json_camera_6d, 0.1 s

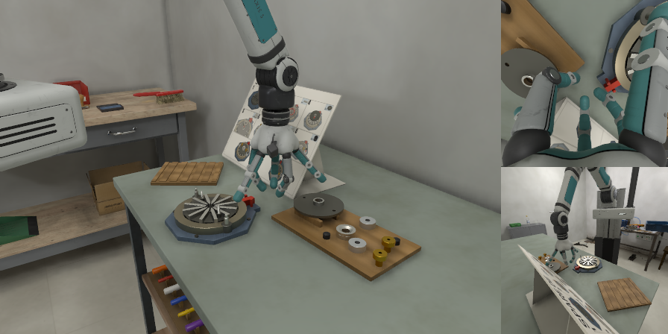R 52 46 860, -1 94 34, -49 -31 81, 33, tips 0 -25 146, 110 -36 131, 15 20 147, -14 20 147, -111 -36 131. Base. Camera 433, -3 -93 -37
{"arm": {"position": [0.052, 0.046, 0.860], "rotation": [-0.870, 0.159, -0.467, -0.493, -0.305, 0.815], "gripper": 0.033, "thumb": [0.000, -0.025, 0.146], "index": [0.110, -0.036, 0.131], "middle": [0.015, 0.020, 0.147], "ring": [-0.014, 0.020, 0.147], "little": [-0.111, -0.036, 0.131]}, "base": [0.000, 0.000, 0.000]}

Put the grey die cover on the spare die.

{"arm": {"position": [0.111, 0.047, 0.851], "rotation": [-0.948, 0.131, -0.290, -0.318, -0.343, 0.884], "gripper": 0.034, "thumb": [0.000, -0.025, 0.146], "index": [0.114, -0.037, 0.128], "middle": [0.015, 0.020, 0.147], "ring": [-0.015, 0.020, 0.147], "little": [-0.113, -0.036, 0.129]}, "base": [0.000, 0.000, 0.000]}
